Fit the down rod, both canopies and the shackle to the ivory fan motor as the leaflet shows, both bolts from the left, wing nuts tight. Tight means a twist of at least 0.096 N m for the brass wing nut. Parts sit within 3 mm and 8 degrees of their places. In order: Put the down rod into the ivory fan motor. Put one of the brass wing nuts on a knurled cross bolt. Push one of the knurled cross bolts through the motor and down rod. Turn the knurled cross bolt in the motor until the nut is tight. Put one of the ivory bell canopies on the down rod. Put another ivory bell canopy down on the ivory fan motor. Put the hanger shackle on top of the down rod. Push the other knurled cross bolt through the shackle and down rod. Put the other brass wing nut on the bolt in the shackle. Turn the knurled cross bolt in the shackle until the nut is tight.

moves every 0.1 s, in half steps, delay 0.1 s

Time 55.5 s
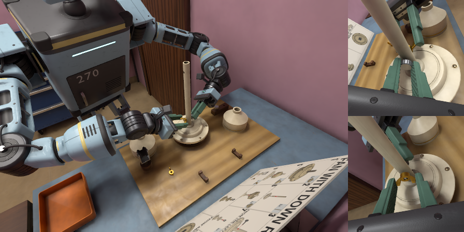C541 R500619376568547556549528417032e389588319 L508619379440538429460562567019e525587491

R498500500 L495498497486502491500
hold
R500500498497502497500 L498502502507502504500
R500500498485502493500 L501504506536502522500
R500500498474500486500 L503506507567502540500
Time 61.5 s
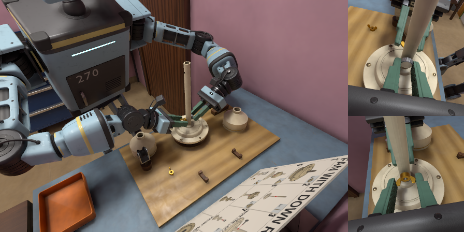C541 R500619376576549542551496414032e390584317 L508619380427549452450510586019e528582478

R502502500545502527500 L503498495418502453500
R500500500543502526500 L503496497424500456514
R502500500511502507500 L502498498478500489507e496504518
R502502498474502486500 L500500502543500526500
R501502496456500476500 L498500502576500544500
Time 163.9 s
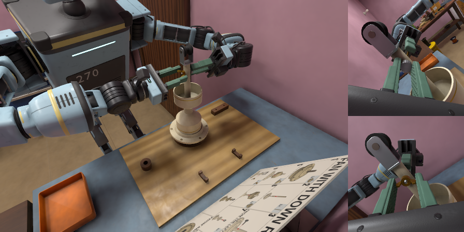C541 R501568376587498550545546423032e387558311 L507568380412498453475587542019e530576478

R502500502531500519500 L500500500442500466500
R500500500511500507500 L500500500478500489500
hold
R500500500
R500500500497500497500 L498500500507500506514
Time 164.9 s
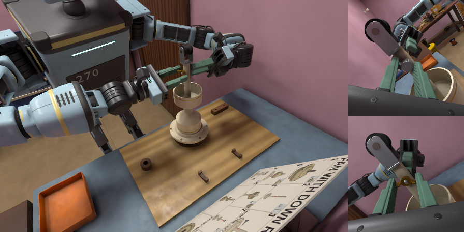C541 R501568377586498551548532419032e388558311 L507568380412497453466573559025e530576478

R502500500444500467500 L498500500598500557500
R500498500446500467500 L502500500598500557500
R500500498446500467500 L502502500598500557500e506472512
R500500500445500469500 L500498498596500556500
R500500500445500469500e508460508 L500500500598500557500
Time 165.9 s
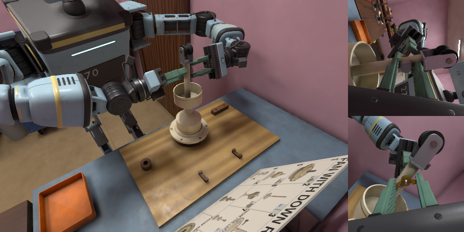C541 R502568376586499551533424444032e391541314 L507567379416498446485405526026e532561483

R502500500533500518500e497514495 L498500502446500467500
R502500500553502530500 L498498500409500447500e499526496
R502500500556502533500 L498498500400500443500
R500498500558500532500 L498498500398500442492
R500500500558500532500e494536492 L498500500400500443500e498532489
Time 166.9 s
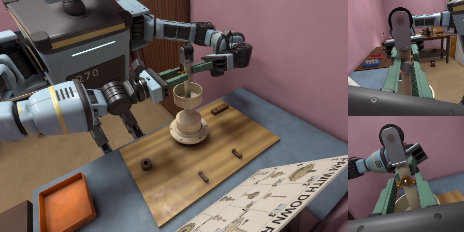C541 R502568376586498551550511414032e388554312 L507567380413496452455542579019e531572480

R500500502554500533500 L498500500402500445500
R500500502555500531500 L498500500402500445500
R502500500551500528500 L498500498407500448500e496522491
R502500500533500518500 L498500498442500468500
L498498498478500489500
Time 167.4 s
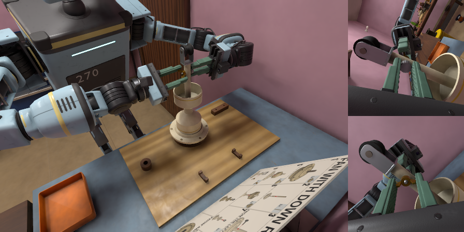C541 R502568376587498550540563433032e387560311 L507568380411499454492599514019e529578477

hold
R500500502
R500500502496498499500 L498498500505500503514
R500500502480498489500 L498498500531500519507
R500500502464500480500 L498498498560500536500
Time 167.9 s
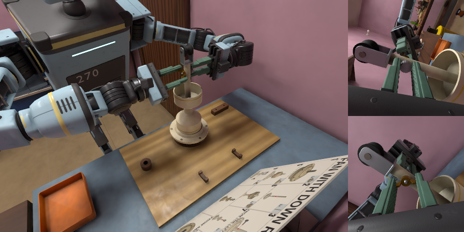C541 R502567376587498550540563433032e387561311 L507567380411499454493599513027e529579476

R500500500456500476500e504474501 L498500498574500543500
R502500500457500474500 L498500500578500546500
R502500498457500474500 L498498502578500546500e506476512
R503500497455502473500 L496498501578500546500
R501500496455502473500 L496498501578500546500
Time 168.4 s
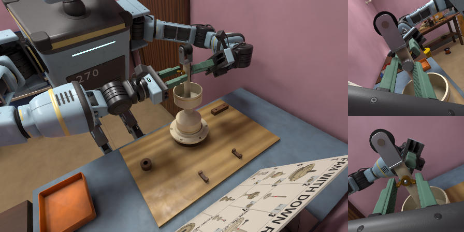C541 R501568377586498551550522416032e388557311 L507567379412496452460559570026e530574478

R500500500462500477500e505468503 L500500500567500540488
R500500500493500496500 L502500500514500509500
R500498500525500516500 L502500500456500476500
R500500500542500524500 L500502500430500458500e498514489
R500500500544500524500 L500500500424500454500
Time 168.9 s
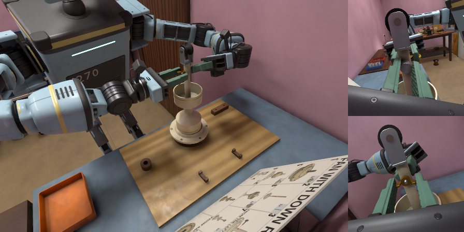C541 R502568377586499551550514415032e388553312 L507567380412495452455547576019e530573479

R500500500543500526500 L500502498422500456492
R500500502543500526500 L500502498422500456500e494522490
R500500502543500526500 L498502498422498456500
R500498502542500524500 L498500498427498459515e497512495
R500500502526500514500 L498500498452500475507
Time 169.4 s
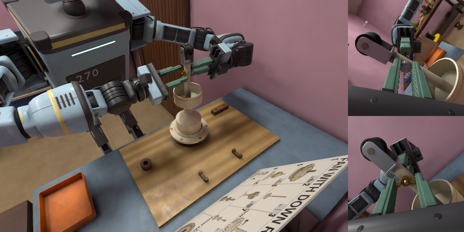C541 R502568376587499550541557429032e387558311 L507568380411499454487596523020e529578477

R500500502509500504500 L498500498482500490500
hold
L498498500507500504500
R502500502495498497500 L498498500542500524500
R502500500489500493500 L498498500576500546500
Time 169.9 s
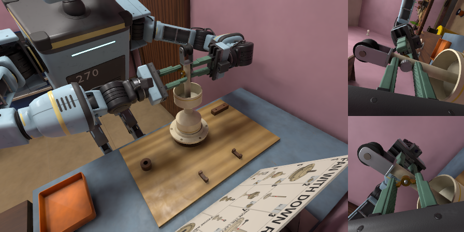C541 R501568377587499550539564434032e387559311 L507568380411500454492599515026e529578476

R502500500486500491500 L498498500594500556500
R502500498486502491500 L496498501597500559500e506476512
R503500497485502493500 L496498499597500559500
R503500497485500493500 L496498499597502559500
R502500500485500493500 L500502500598500557500e506470512
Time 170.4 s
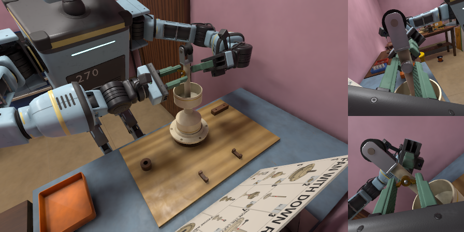C541 R502567377586499550544552426032e387559311 L506567379413495451454539580025e530573479

R500500500488500491500 L502500500598500555500
R498498502486500491500 L502498500598500557500
R498500498485500493500 L502502500598500557500e504470509
R500500500485500493500 L500500500598500557500
R500500500488500491500 L500500500596500556500
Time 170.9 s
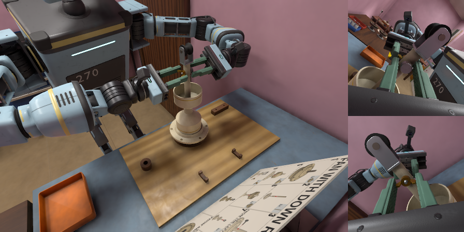C541 R502568377586499551547538421032e388558311 L507567380415496448460440569026e531566482

R500500500488500491500 L498500500598500557500
R503500497487502493500 L498500500585502550474e502468500
R503498497491502496500 L498500500522502513500
R502498498 L498500500455500473500
L496498499420500453500
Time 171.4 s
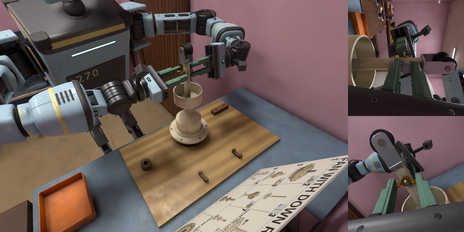C541 R501568377586499551549527417032e388556311 L507567379416498446485405526019e532559483

L496500499413500448500e499524496
L496500499413500448500
L498502502413500450500
L498502500411502449500
L498502500411502449500e497524487
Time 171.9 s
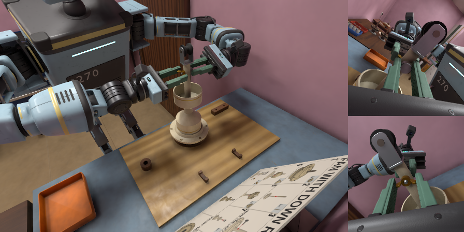C541 R502568377586499550549527417032e388556311 L507567380415496448453464580018e531566482

L498504500411500449500
L498502500411500449500
L498502500411500449500
L498500500413500450500e497518487
L498500498411500447500
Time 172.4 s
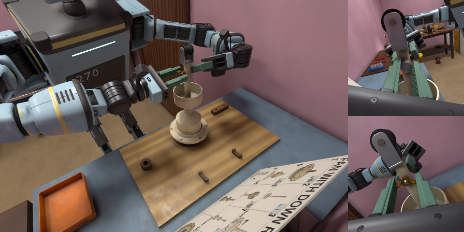C541 R502568377586499550549527417032e388555311 L507568380412495452457552574019e530573479

L498498498413500448500
L498500498412500452500
L498500500416500454500
L498498500445500471500e497512495
hold
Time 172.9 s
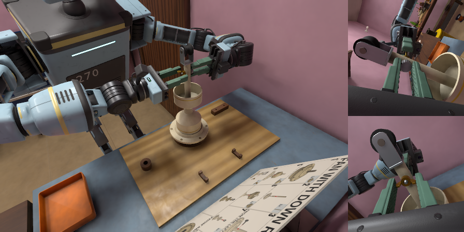C541 R502568376586499550549527417032e388555311 L507568380411499454492599513018e529579477

L498498498
hold
R500500500
hold
hold
hold
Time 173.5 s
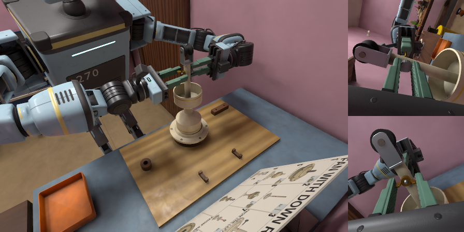C541 R502568376586499550549527417032e388556311 L507568380411499454494599510018e529579476

R500500500
hold
hold
hold
R500500500500500500514
R500500500500500500509
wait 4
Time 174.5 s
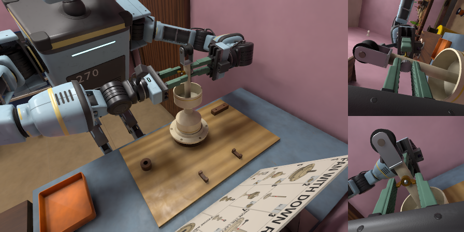C541 R502568376586499550549527417038e387556311 L507568380411500454495599510018e529579476

hold
R500500502493500496500
R501500504480500487500
R501500504464500478500
R500500500451500471500
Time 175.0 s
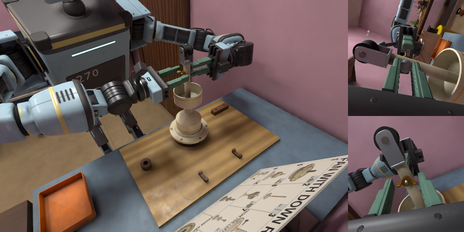C541 R502568377586498551550516415041e388555311 L507568380411500454495599510018e529579476

R500500500445502469500e509456506
R500500500442502466500
R502498502444500467500e508458508
R500500500451500471500
R500500500462500477500
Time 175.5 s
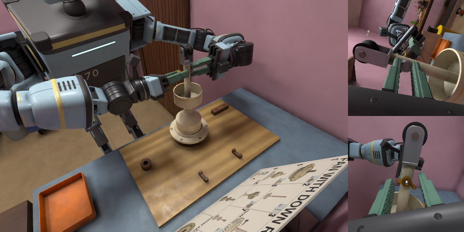C541 R502567377586498551545458421041e390546313 L507568380411500454495599510018e529579476

R500500500472500486460
R500498500485502493500
hold
R500500500500500500500
R500502500
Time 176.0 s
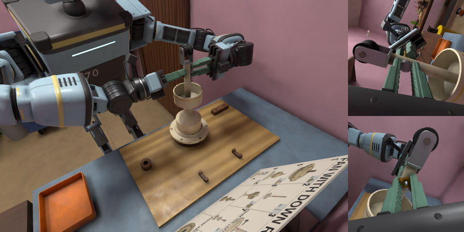C541 R502567377586499550540441430016e391542314 L507568380411500454495599510018e529579476

hold
hold
R500502500512500509500e500500500
R500502500527500516500
R500502502532500520500
R500502502532500520500
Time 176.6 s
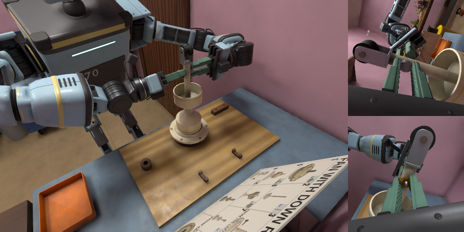C541 R502567377586498550543450425015e391543314 L507568380411500454495599510018e529579476

R500502502532498520500e495520495
R500502500534498520500
R500502502534500520500
R500502502532500520500
R500502502532500520500
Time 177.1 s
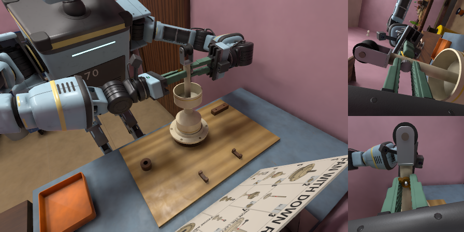C541 R502567377586499550549483415015e390548312 L507568380411500454495599510018e529579476

R500502500532498520500e497522497
R500502502534498520500
R500502502534500520500
R500502502532500520500
R500502502532500520500
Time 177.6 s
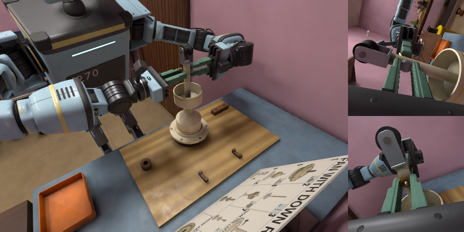C541 R502567377586499550550518415015e389553312 L507568380411500454495599510018e529579476

R500502502533500518500
R500502502533500518500
R500502502532498520500
R500502502534498520500
R500502502534500520500
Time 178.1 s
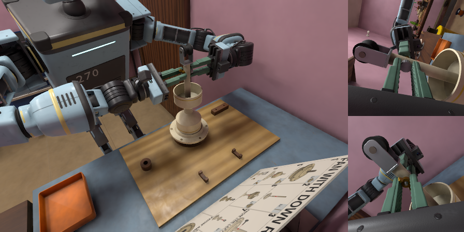C541 R502567377587499550544550425015e388558311 L507568380411500454495599510018e529579476

R499502504532500520500
R499502504532498520500
R499502504532498520500
R499502504532498520500
R499502504534498520500
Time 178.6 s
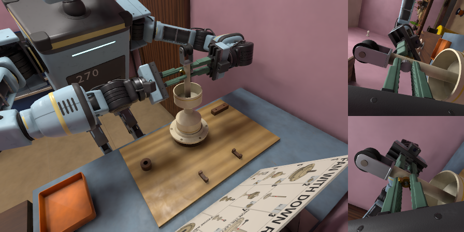C541 R502567377587499550533576444015e387561311 L507568380411500454495599510018e529579476

R497502503534498520500
R497500503532500520500
R499500504532500520500
R499500504532498520500
R499500504526498514500
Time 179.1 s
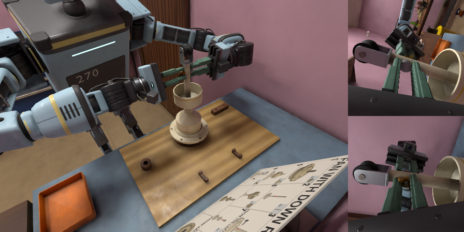C541 R502567377587499549518594470015e387563311 L506568380411500455495599510018e529579476

R497500503516498510500
R497500503513498507500
R499500504511498507500
R499500504511498507500
R499500504513498507500
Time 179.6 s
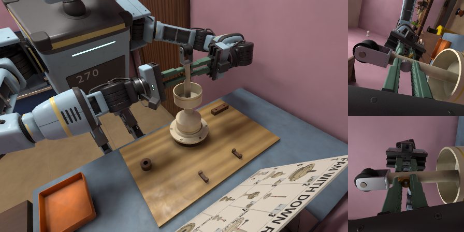C541 R502567377587499550509599486015e387564312 L506568380411500455495599510018e529579476

R497500503520498513500
R499500504529498517500
R499500504532498520500
R499500504534498520500
R499500504534498520500
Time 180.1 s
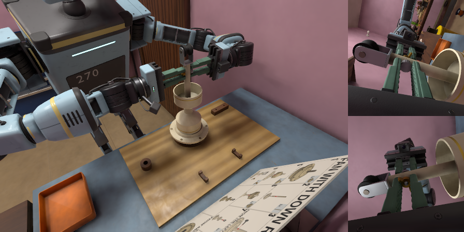C541 R502568377587499550497600506015e387565312 L507568380411500455495599510018e529579476

R497500503532498520500
R497498503524500514500
R500498502516500510500
R500498502514498509500
R500500500495500497500 L500500500500500500500
